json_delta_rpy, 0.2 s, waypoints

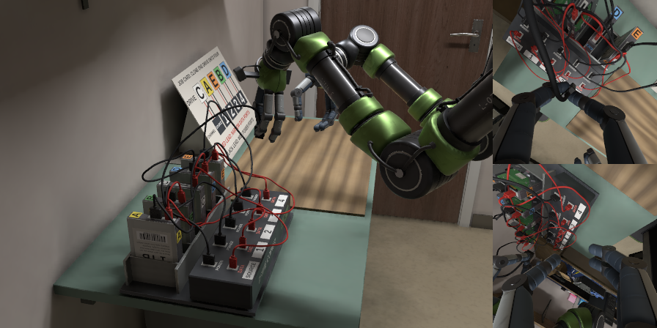R 489 -204 254, 16 61 -77, -78 -40 -48, 41, tips 0 -30 145, 12 29 147, -12 28 147. L 581 -99 267, 16 12 -98, 55 -83 -1, 10, tips 0 -2 140, 12 -16 144, -12 -42 147. Base. Camera 329 954 690, 24 -87 -43, -97 -25 -2

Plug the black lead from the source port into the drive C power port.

{"right": {"position": {"x": 8.7, "y": 6.4, "z": -22.0}, "rotation": {"roll": 10.7, "pitch": 6.3, "yaw": -5.9}, "thumb": {"thumb_x": 0.0, "thumb_y": -0.1, "thumb_z": 0.0}, "index": {"index_x": 0.0, "index_y": 0.1, "index_z": -0.1}, "middle": {"middle_x": 0.0, "middle_y": 0.1, "middle_z": -0.1}}, "left": {"position": {"x": -86.7, "y": -47.7, "z": -24.0}, "rotation": {"roll": -12.7, "pitch": -4.2, "yaw": 4.5}, "grip": 0.00, "thumb": {"thumb_x": 0.0, "thumb_y": -20.0, "thumb_z": -14.0}, "index": {"index_x": 0.0, "index_y": 32.4, "index_z": -17.1}, "middle": {"middle_x": 0.0, "middle_y": 0.1, "middle_z": 0.0}}, "base": {"forward": 0.0, "left": 0.6, "turn_left": 0.0}}
